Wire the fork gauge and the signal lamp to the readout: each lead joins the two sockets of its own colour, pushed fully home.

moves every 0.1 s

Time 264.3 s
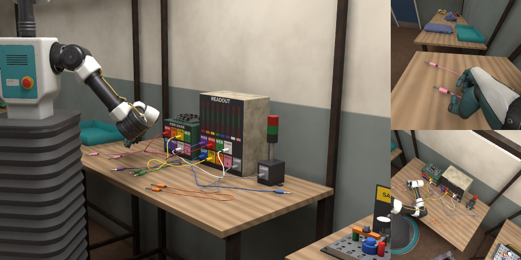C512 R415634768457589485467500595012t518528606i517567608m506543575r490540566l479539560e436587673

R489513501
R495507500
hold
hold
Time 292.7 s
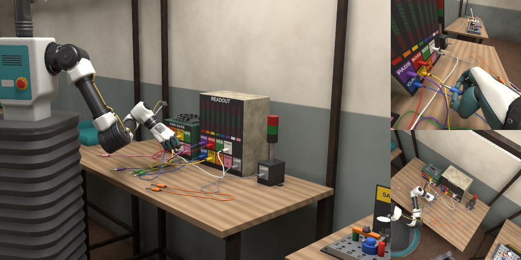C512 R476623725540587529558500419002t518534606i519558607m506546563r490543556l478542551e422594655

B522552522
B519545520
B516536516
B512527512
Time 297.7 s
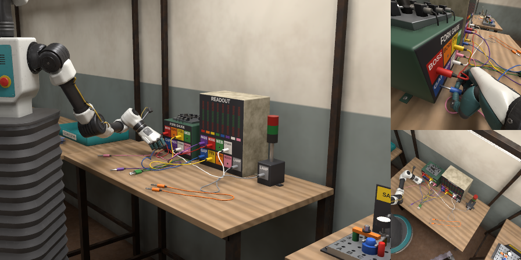C512 R458640788537587532564500423002t517535606i519558608m506546563r490543556l478542551e388596720

R498494502t502509496i501491496
R499495502t502508496i502493496
R501497502
R503498502i501492496
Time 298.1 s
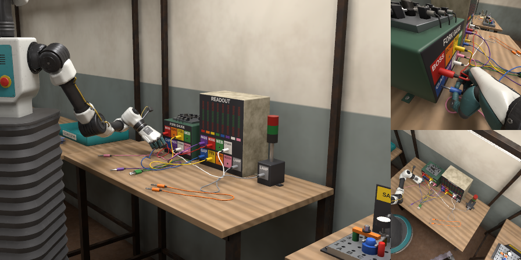C512 R458639789537587532564500423002t517535606i519558608m506546563r490543556l478542551e388595721

Rt501510496i501490495
Rt501508496i501492496
hold
hold
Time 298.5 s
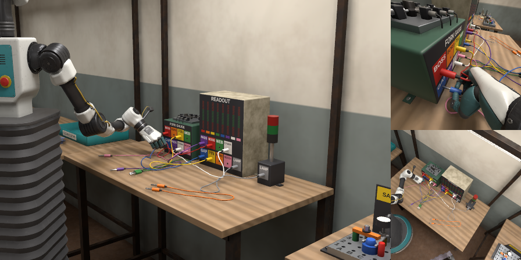C512 R459639789537587532564500423002t517535606i519558608m506546563r490543556l478542551e389595722

R499498500t502510495i501490495m500499500
R500498501501500499500t502513494i502488493
R501498503501501498500t502513493i502487493
R502498505502502497500i502487492
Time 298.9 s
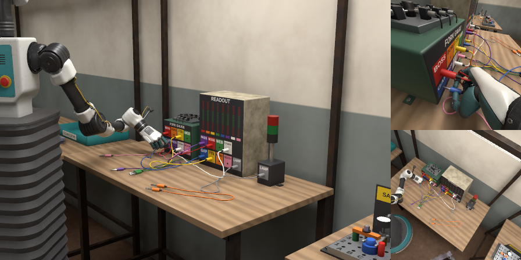C512 R460640790539586532563500422001t517536606i525559609m506545563r490543556l478542551e388595722

R504497508504503495500t503516491i499484489
R506497510505503494500t504518489i499481486
R507498509504503494500t505521487i504479485
R509498510503502495500t506523485i505477483
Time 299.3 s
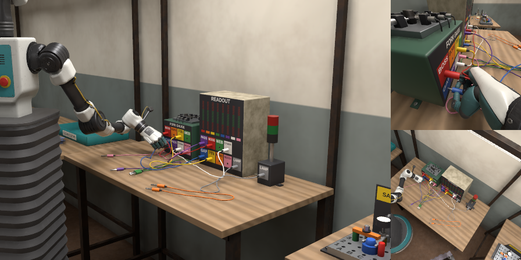C512 R462639792547581534559500420000t515536605i518559608m506545563r490543556l478542551e388593726

R509498510502501497500t506525483i506475481
R511497511t507526482i506474480
R512497512501500499500
R513497513
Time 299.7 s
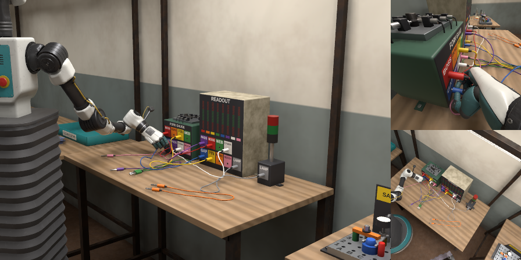C512 R464639794549580535558500419000t513537605i518559608m506545563r490543556l478542551e388592729

R510497511
hold
hold
R508497508
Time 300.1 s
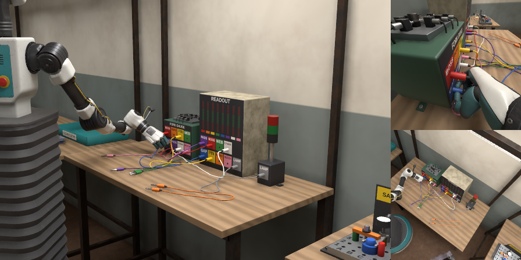C512 R464639795549580535558500419000t513537605i518559608m506545563r490544556l478542551e389591730

R506497507t508524484i506475481
R503497503t507516491i504483488m500499503r499499502l501499502
R500497499t505501500i501498497m500500506r500499505l501498505
R499497499t504492502i499507499m500498508r500497509l501497506
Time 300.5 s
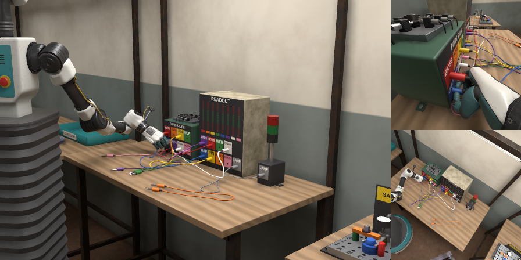C512 R464639794549579536559500419001t515536606i518559607m506544567r490542559l479540554e388592728

Rt503490503i499508500m500500505r500498508l500499507
Rt502490502i499508501m500500504r500499506
Rt500497499m500500504r500500504l500500502
Rm500500505r500500504
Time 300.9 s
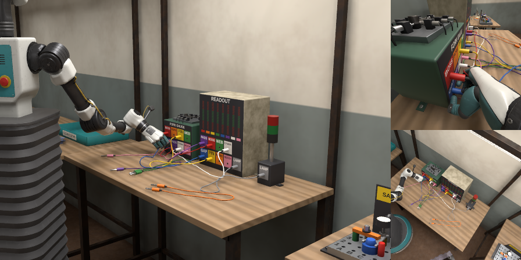C512 R464638795549579536559500419014t518526607i517568608m506543571r490540566l478539560e388592728

Rt500502499m500501506
Rt500501500m500501506
Rm500501506
Ri500499500m500502506
R500501498r499500500
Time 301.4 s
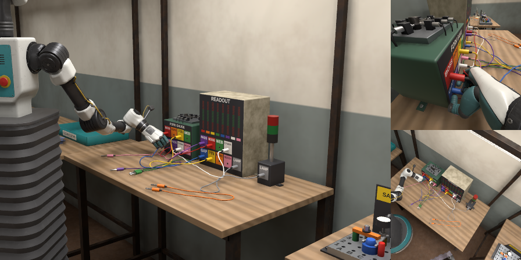C512 R464638795549580535559500419013t517528606i517568608m507543574r490540568l479539559e388592728

R492496491
R481491483i500499500
R469483474m499500500r500500499
R460476467i500499500m500500498r501500498
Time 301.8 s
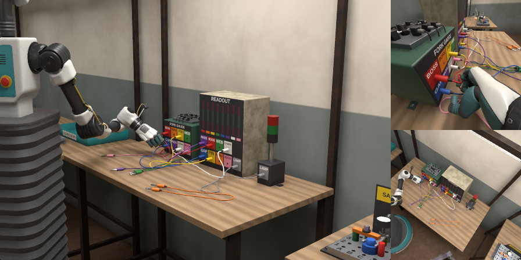C512 R455633787549580535559500419013t517528606i517567608m506544578r490540568l478539559e386597719

R457472465500498500500
R458471468500494500500m500500498
R465480477499483501500m500499498
R473491487498471501500
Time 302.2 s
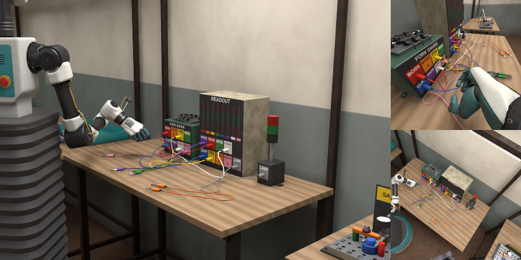C512 R439624776541580543572500430012t517528606i517566608m506544575r490540566l479539559e378603701

R479499494498464501500
R481501497498463501500
R482502498498463501500
R482502499498464501500
